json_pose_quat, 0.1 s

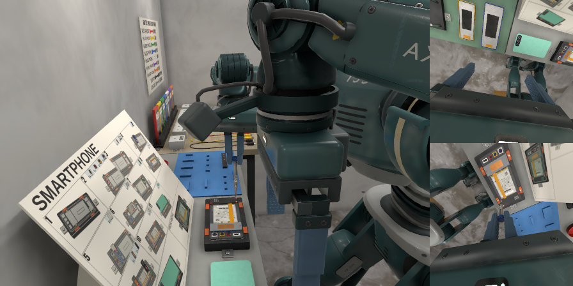R 327 -77 968, 0 0 -100, 98 -22 0, 13. L 301 315 1051, 0 0 -100, 0 -100 0, 110. Base. Camera 368 562 1248, 1 -94 -35, -100 1 -5
{"right": {"position": [0.327, -0.077, 0.968], "rotation": [0.002, 0.780, 0.626, -0.001], "gripper": 0.013}, "left": {"position": [0.301, 0.315, 1.051], "rotation": [0.000, 1.000, 0.000, 0.000], "gripper": 0.110}, "base": [0.000, 0.000, 0.000]}

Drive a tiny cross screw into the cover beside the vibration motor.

{"right": {"position": [0.326, -0.077, 0.966], "gripper": 0.000}}
